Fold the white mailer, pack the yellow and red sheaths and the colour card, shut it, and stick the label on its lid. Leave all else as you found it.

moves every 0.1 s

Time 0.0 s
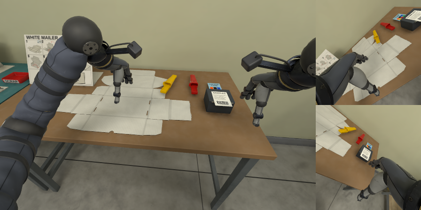C539 R569566330501600500519500598096t515488623i521606624m504606625r487607622l472604602e619569276 L473567354500600500480500402096t515512623i521394624m504394625r487393622l472396602e411573316 E511540

hold
R500498500 L500498500
R500493500e500493500 L500493500e500493500
R500486500e500485500 L500486500e500485500
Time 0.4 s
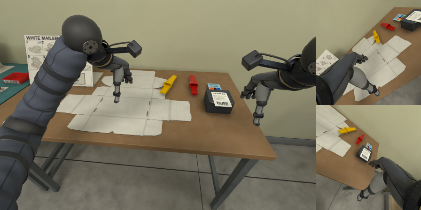C539 R569566330501600499519500598096t515488623i521606624m504606625r487607622l472604602e619570276 L473566354500600500480500402096t515512623i521394624m504394625r487393622l472396602e411574316 E511540

R500479499e500480501 L500479499e500480500
R500475499e499478502 L500475499e502477502
R500477500e499479502 L500477500e502479501
R500480500e500480500 L500480500e501481500
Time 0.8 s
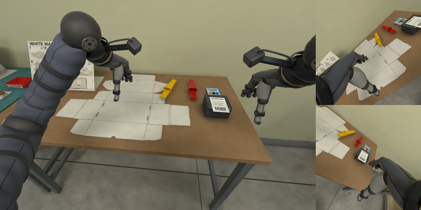C539 R569565330501600500519500598096t515488623i521606624m504606625r487607622l472604602e618569276 L473565354500600500480500402096t515512623i521394624m504394625r487393622l472396602e412573317 E511540

R500481500e500480499 L500481500e500480499
R500479500e500479500 L500479500e499479500
R500479500e500480500 L500479499e500480500
R500479500e500479500 L500479500e500480500
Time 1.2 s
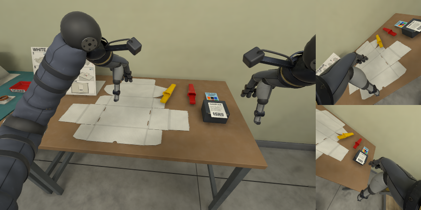C539 R569565330501600500519500598096t515488623i521606624m504606625r487607622l472604602e618569276 L473565354500600500480500402096t515512623i521394624m504394625r487393622l472396602e412574317 E511540

R500480500e500479500 L500480500e500479500
R500481500e500481500 L500481500e499480500
R500482499e500482500 L500482500e500482500
R500482499e500482500 L500482500e500483500
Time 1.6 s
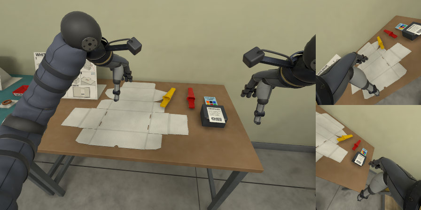C539 R569565330501600500519500598096t515488623i521606624m504606625r487607622l472604602e618568276 L473565354500600500480500402096t515512623i521394624m504394625r487393622l472396602e411572317 E511540

R500486500e501484498 L500486499e499485499
R500492500e501490497 L500492499e498490497
R500498500 L500498500
hold
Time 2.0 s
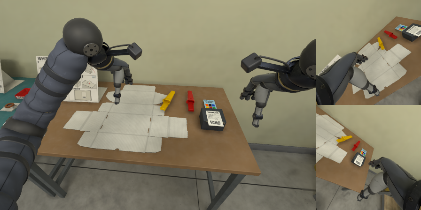C539 R569567330501600500519500598096t515488623i521606624m504606625r487607622l472604602e619570276 L473567354500600500480500402096t515512623i521394624m504394625r487393622l472396602e411574316 E511540

hold
hold
hold
B500500503
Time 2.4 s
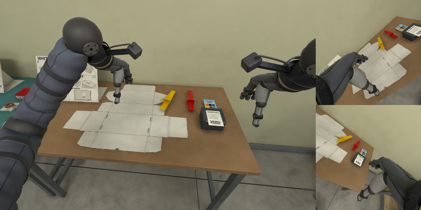C539 R569567330501600500519500598096t515488623i521606624m504606625r487607622l472604602e619570275 L473567354500600500480500402096t515512623i521394624m504394625r487393622l472396602e411574316 E511540

B500500511
B500500523
L498500500 B500500534
R497499501 B500500544
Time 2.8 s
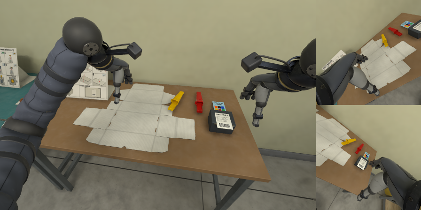C539 R569567330501600500519500598096t515488623i521606624m504606625r487607622l472604602e619569273 L472567354500600500480500402096t515512623i521394624m504394625r487393622l472396602e412574317 E511540

B500500552
B500500560
L499500500 B500500567
B500500572
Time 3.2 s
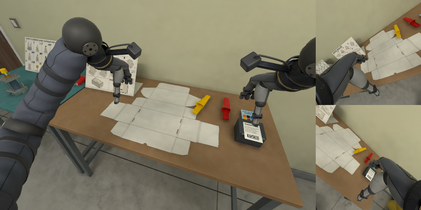C539 R569567330501600500519500598096t515488623i521606624m504606625r487607622l472604602e620569272 L472567354500600500480500402096t515512623i521394624m504394625r487393622l472396602e413574318 E511540

R499500500 L498499499 B500500575
B500500577
B500500577
B500500576
